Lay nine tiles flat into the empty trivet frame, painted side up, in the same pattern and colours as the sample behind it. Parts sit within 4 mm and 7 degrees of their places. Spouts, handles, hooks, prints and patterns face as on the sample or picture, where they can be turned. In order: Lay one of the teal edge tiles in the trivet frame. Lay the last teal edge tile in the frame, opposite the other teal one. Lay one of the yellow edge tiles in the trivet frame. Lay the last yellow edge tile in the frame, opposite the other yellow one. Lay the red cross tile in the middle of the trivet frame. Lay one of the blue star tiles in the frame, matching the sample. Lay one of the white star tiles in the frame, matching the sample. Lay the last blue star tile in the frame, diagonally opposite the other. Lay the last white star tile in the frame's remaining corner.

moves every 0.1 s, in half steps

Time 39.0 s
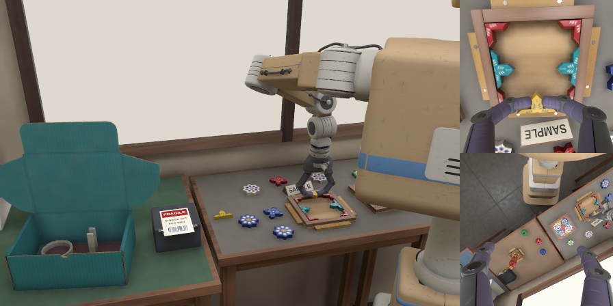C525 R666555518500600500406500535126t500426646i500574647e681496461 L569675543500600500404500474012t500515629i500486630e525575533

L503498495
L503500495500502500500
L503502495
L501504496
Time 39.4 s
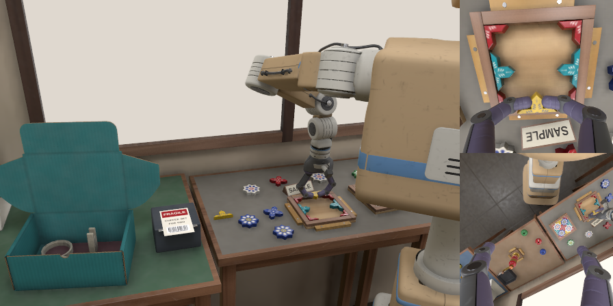C525 R666555518500600500406500535126t500426646i500574647e681496461 L569676543500600500403500475012t500515629i500486630e526576533

L502506498
L500508498
L500512498
L500512500
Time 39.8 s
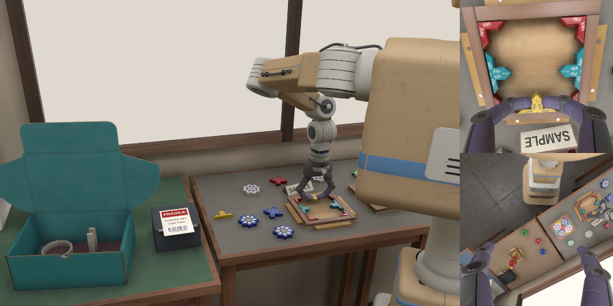C525 R666555518500600500406500535126t500426646i500574647e681496461 L569679543500600500403500475012t500515629i500486630e526577533

L502506500
L502502500
hold
hold
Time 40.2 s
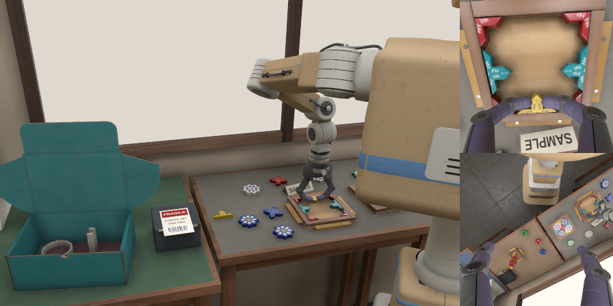C525 R667555518500600500406500535126t500426646i500574647e681496461 L569680543500600500403500475012t500515629i500486630e527578533

hold
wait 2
L500498498
hold
L500498498
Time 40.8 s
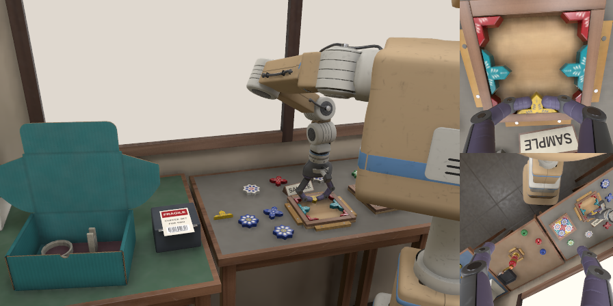C525 R666555518500600500406500535126t500426646i500574647e681496461 L569680543500600500403500475012t500515629i500486630e527578533

hold
hold
Lt500496498i500505498
Lt500499499i500502499
L502496498t500501500i500499500
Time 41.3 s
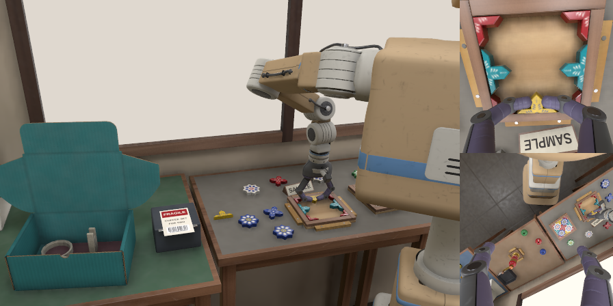C525 R667555518500600500406500535126t500426646i500574647e681496461 L569680544500600500403500475012t500515629i500486630e527578533

Lt500503500i500497500
Lt500505501i500496500
Lt500504500
L500496498t500502500i500497500
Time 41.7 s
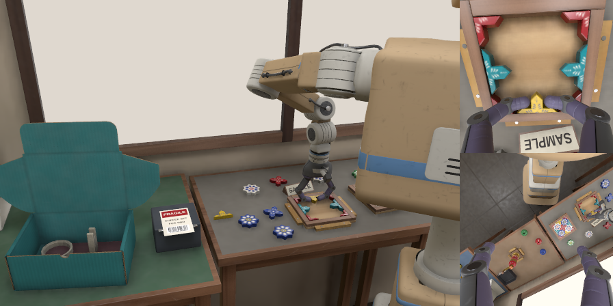C525 R666555518500600500406500535126t500426646i500574647e681496461 L569680544500600500403500475021t500520630i500482630e527578533

Li500498500
L502496498i500498500
Lt500500501
L502496498
L502494498
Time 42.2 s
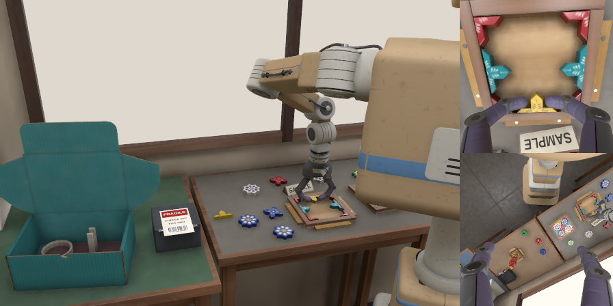C525 R666555518500600500406500535126t500426646i500574647e681496461 L569680544500600500403500475024t500521630i500480630e527578533

L502492498
L500484498
L500478498
L499472496
